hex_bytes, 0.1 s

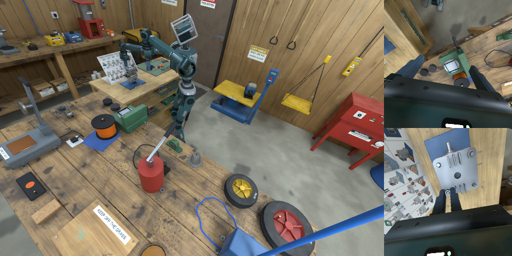R -628 809 1724, 0 100 0, 78 0 -62, 12. L -266 536 1185, 0 100 0, 26 0 -97, 110. Base. Camera 1887, 8 69 72, 99 -12 0

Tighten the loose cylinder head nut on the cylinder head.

7FF8008007FB8137FDFFF800800800800800800000800800800
